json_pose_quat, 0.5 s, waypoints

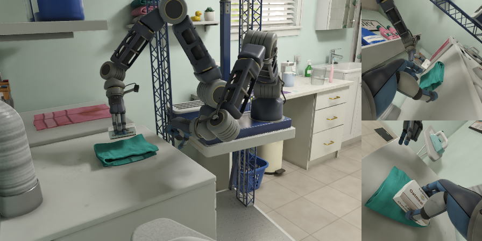R 221 -528 92, -1 0 -100, 99 -16 -1, 62, tips 14 4 105, 17 79 107, 3 78 105, -10 78 102. L 380 -389 81, -53 -31 -79, 68 39 -61, 41, tips 13 -3 104, 12 -76 105, 5 -37 62, -8 -34 55. Camera 1203 -679 427, -89 34 -31, 38 93 -5
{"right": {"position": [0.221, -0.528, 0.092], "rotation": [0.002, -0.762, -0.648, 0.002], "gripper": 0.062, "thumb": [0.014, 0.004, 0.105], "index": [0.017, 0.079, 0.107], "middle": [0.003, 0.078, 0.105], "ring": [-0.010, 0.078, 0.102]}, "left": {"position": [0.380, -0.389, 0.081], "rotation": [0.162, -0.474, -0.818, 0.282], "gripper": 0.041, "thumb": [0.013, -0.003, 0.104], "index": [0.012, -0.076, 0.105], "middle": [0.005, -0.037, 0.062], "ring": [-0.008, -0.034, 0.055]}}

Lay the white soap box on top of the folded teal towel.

{"right": {"position": [0.256, -0.538, 0.069], "rotation": [0.000, -0.667, -0.745, -0.001], "gripper": 0.047, "thumb": [0.015, 0.014, 0.105], "index": [0.017, 0.076, 0.107], "ring": [-0.010, 0.077, 0.102]}, "left": {"thumb": [0.012, -0.002, 0.104], "index": [0.013, -0.075, 0.105], "ring": [-0.009, -0.034, 0.055]}}
